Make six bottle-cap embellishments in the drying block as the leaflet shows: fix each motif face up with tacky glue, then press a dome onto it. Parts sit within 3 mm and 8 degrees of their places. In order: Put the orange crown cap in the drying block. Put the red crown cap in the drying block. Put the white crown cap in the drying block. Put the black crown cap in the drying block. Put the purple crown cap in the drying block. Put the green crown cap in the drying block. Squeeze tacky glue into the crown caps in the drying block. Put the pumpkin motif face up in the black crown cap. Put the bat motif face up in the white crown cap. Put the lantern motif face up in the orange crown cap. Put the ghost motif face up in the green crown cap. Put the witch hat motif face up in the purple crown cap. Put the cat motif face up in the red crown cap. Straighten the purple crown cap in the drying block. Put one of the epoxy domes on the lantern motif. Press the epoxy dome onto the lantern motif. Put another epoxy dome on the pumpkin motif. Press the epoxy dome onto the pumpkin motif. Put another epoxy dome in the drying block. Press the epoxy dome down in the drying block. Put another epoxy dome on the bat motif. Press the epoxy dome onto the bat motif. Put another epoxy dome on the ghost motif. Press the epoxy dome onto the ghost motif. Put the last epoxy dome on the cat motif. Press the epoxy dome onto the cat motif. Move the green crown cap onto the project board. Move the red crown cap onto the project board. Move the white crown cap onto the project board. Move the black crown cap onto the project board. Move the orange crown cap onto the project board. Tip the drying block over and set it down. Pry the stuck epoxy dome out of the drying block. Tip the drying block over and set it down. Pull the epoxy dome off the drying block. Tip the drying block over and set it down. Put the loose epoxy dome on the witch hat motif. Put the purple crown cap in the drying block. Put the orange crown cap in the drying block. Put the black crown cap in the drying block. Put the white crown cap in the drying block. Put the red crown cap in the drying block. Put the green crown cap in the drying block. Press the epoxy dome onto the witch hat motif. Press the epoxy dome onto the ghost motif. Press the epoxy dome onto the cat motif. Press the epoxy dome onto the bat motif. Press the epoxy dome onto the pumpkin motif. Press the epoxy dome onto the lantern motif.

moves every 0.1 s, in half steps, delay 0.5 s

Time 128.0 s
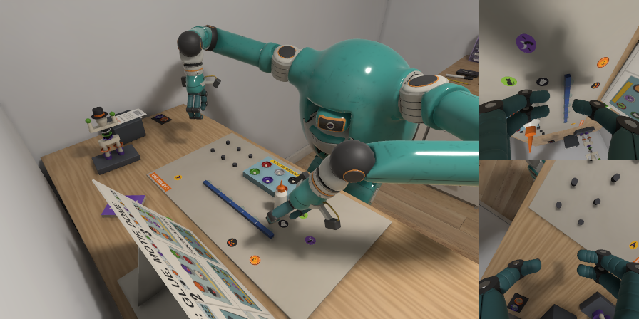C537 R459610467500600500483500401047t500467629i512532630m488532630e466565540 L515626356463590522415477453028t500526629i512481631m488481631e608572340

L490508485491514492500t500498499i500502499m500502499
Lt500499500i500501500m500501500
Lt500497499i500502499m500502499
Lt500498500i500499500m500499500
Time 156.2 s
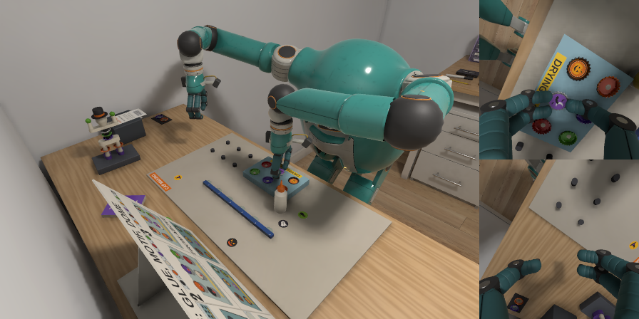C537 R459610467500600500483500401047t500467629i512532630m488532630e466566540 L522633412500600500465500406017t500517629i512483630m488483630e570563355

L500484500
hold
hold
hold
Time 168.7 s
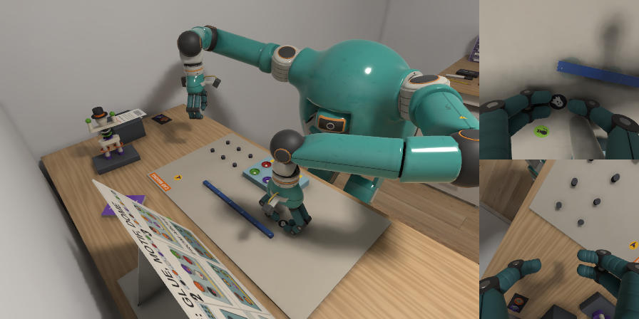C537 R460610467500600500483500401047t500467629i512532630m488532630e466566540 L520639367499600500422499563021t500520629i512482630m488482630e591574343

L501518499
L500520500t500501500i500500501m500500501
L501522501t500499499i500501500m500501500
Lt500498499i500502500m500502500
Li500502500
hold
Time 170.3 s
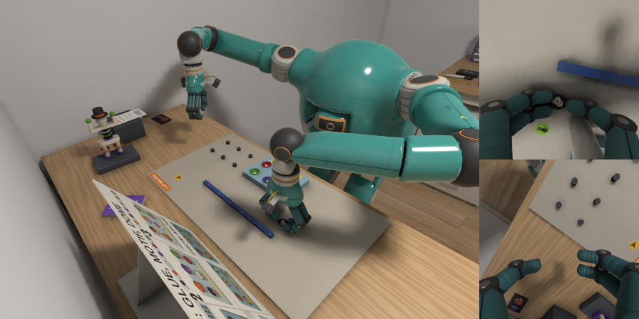C537 R459610467500600500483500401047t500467629i512532630m488532630e466566540 L520636367499600500422499563017t500517628i512483630m488483630e591572343

L398502550497396500500
L431500562497394500500
L466500572499396501500t500499500
L500500582499402501500
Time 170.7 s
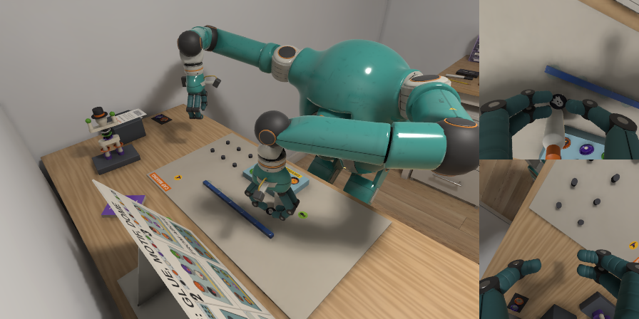C537 R460610467500600500483500401047t500467629i512532630m488532630e466566540 L506628370500600501406499533017t500517629i512483630m488483630e575569351

L528502587500406500500e499478507
L551500589500410500500m500501500e507466501
L567500593501412499500e511462500
L568500583501424499500i500501500
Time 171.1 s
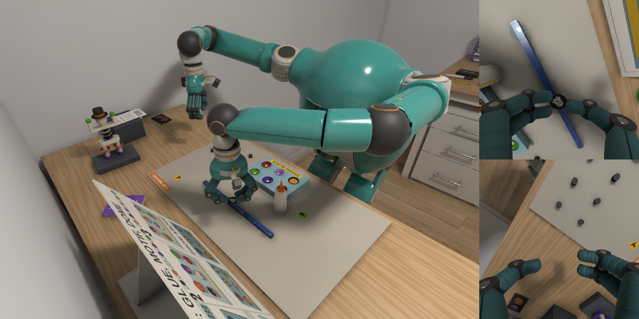C537 R459610467500600500483500401047t500467629i512532630m488532630e466566540 L487628382500600500410501457017t500517629i512483630m488483630e558569364

L552498562501444499500
L534502537501464499500
L515500516
L503500503501496499500
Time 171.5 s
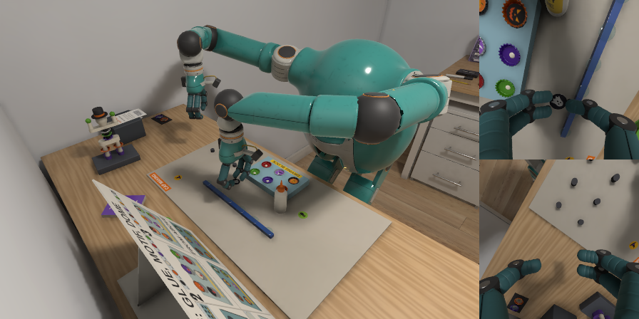C537 R459611467500600500483500401047t500467629i512532630m488532630e466566540 L494629402500600500459500409017t500517629i512483630m488483630e559562365

hold
hold
L500514500
L500526500
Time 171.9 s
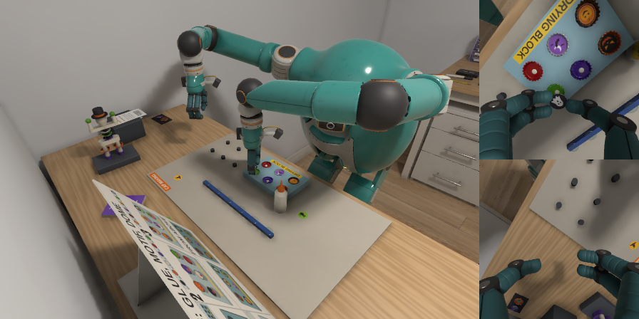C537 R459610467500600500483500401047t500467629i512532630m488532630e466566540 L503628413500600500493500400017t500517629i512483630m488483630e560559365

L500522500
L500512500
L500506500
hold
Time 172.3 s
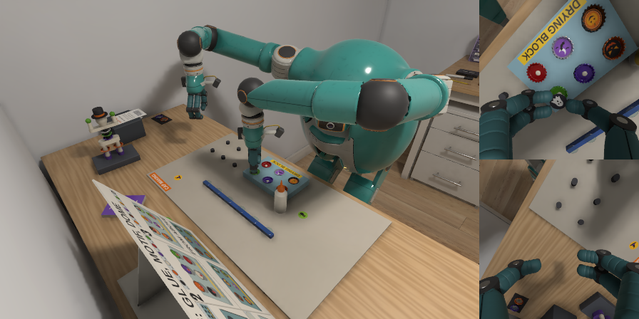C537 R459610467500600500483500401047t500467629i512532630m488532630e466566540 L504629414500600500495500400017t500517629i512483630m488483630e560560365

hold
R497508486t500503500i500496500m500496500
R490516466t500511500i500488500m500488500
R481528438500498500500 Lt500501500i500499500m500499500
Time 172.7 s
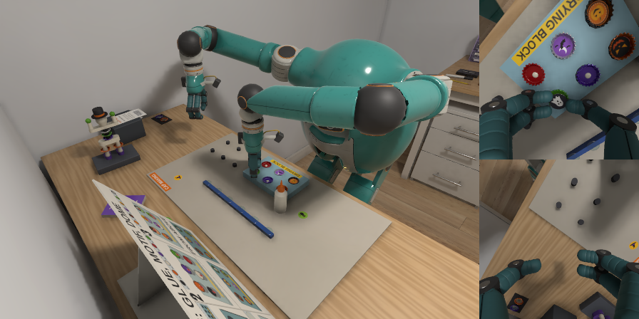C537 R459610467500600500483500401047t500467629i512532630m488532630e466566540 L504633414500600500495500400017t500517629i512483630m488483630e559561365

R475538416t500512500i500488500m500488500e469528416 Lt500502500i500498500m500498500
R471544402500498500500t500508500i500495500m500495500 L500498500
R470544398500496500500i500495500m500495500 L500496500t500502500
R470546398499496501500t500495500i500499500m500499500 L500490500
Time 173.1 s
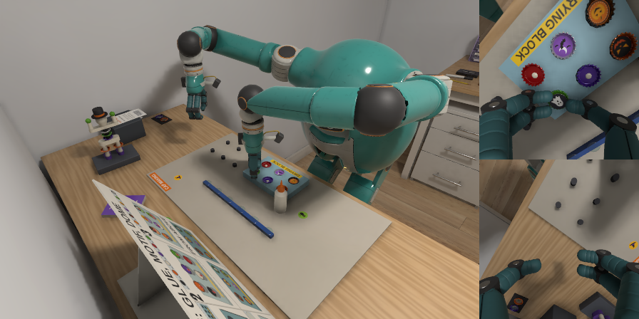C537 R459611465500600500483500401044t500469629i512530630m488530630e464567537 L504633414500600500495500400017t500517629i512483630m488483630e559561365

R468548396499496501500t500497498i500496499m500496499 L500480500
R470546401t500499500i500500501m500500501 L500468500
R471542408499498501500t500503499i500499499m500499499 L503458497499500501500
R478530430t500504501i500500501m500500501 L511438488499504501500
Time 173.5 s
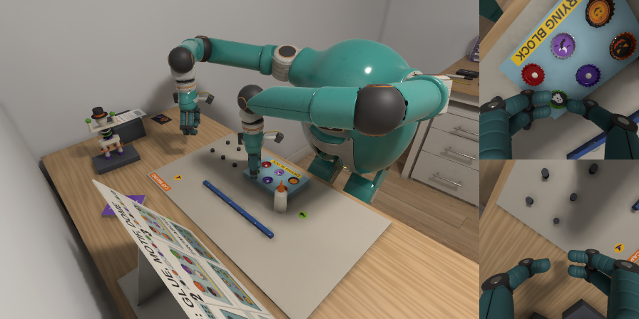C537 R453620446501600501485501401019t500482630i512518630m488518630e457575517 L504633414500600500495500400020t500519629i512482630m488482630e559561365

R486520457497498503500t500502500i500499500m500498500 L526424475500510500500
R494508480t500502499i500497499m500497499 L549432456500518500500
Rt500501500i500499500m500499500 L569452435500526500500
Rm500501500 L581476425501530499500
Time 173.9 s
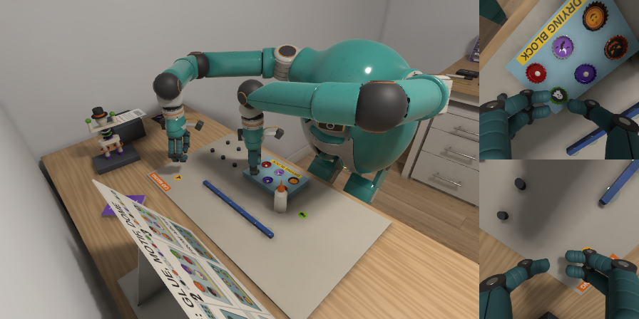C537 R446630424501600501487501401019t500480629i512516630m488516631e458582495 L504627414500600500495500400022t500520629i512481631m488481630e561558365

R500500500500500500500i500501501 L584492422501532499500
L585500421499532499500e606506451
Re500492500 L584502422499532499500e608506461
L584500422500532497500e612510468
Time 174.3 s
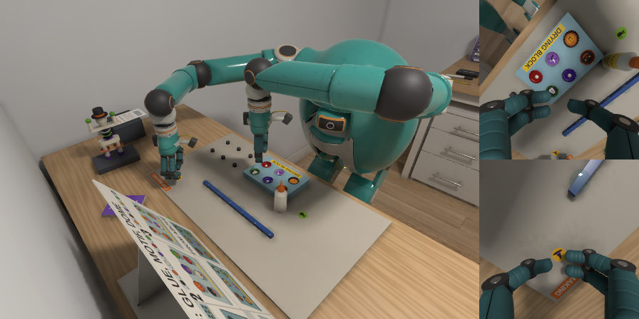C537 R444633416500600500488500401014t500483629i512515630m488514630e459583489 L512613406499600500485500401022t500520629i512481631m488481630e573552357

L585500421501532499500
L585500421500532500500
L584500422499532499500
L584500422499532499500
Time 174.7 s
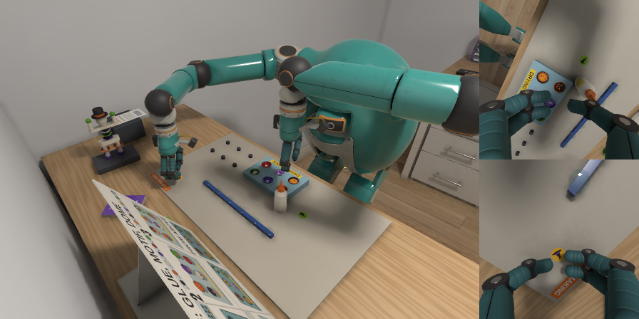C537 R444634416500600500488500401015t500483629i512515631m488515630e459583489 L530611389499600500461499408022t500520629i512481631m488481630e597553346

L584500419500532500500
L582500421500532500500
L582500421499532499500
L580500424499532499500
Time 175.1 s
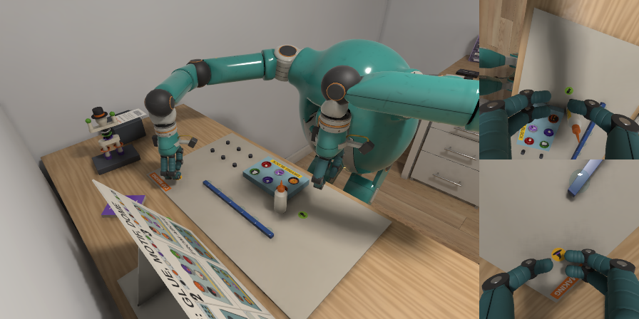C537 R444633416500600500488500401015t500483629i512515631m488516630e459583489 L549611371499600500440500420022t500520629i512481631m488481630e622557343

L574500430499530499500
L556500449499522499500
L536500468500514500500
L515500484
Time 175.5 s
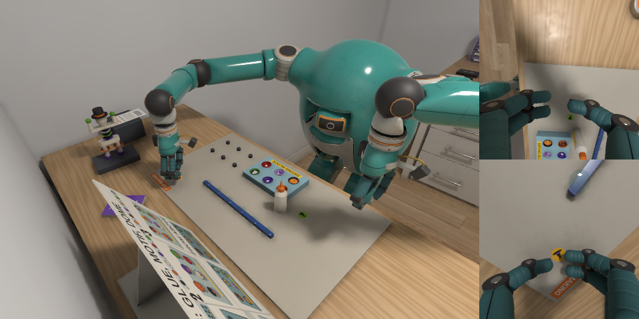C537 R444633416500600500488500401015t500483629i512515631m488516630e459583489 L568611354499600500423500436022t500520629i512481631m488481630e645559348

hold
L500500500
hold
R500502500t500497500i500503500m500503500
